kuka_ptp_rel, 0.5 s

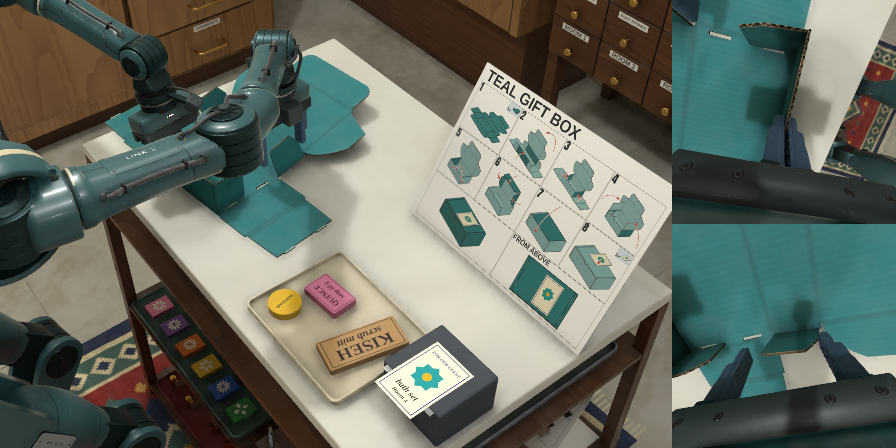R joints 88 15 -100 57 94 -80 -49, 591 -110 64, 1 0 -100, 100 0 1, 80. L joints 91 20 -105 96 93 -61 -15, 437 -16 57, 1 -26 -96, -100 0 -1, 3. Torso joints 357. Base. Camera -212 -1088 1108, 49 52 -70, 72 -70 -1

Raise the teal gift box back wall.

R: PTP_REL {A1 2.99, A2 6.20, A3 -0.48, A4 14.70, A5 1.03, A6 -1.22, A7 8.37}
R: GRIP(78.9)
L: PTP_REL {A1 -0.08, A2 0.06, A3 0.01, A4 -0.08, A5 0.02, A6 -0.01, A7 -0.15}
L: GRIP(0.0)
